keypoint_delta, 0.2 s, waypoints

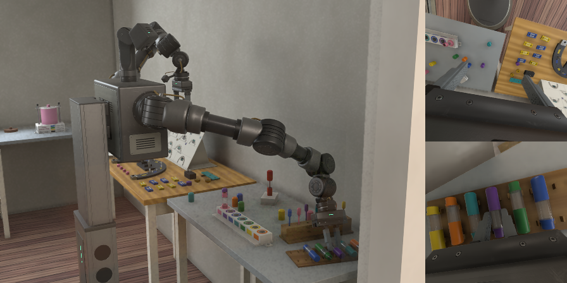R 398 710 1542, 11 87 -49, -98 0 -22, 22. L -139 312 2130, 0 100 0, -45 0 90, 110. Base. Camera 734, 0 21 98, 100 2 0

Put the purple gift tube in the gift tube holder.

R500481501494501499503500501 L500500500 B501500501
